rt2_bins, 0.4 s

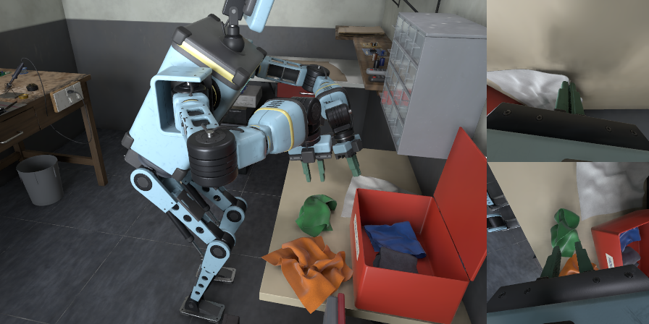R 438 -263 145, 24 10 -97, 97 -8 23, 28. L 577 -25 39, 41 -21 -89, 48 88 1, 2. Base. Camera 430 -1146 672, -19 85 -49, 97 22 0

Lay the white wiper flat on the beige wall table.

0 128 151 129 128 128 129 190 101 153 130 137 129 95 255 128 128 128
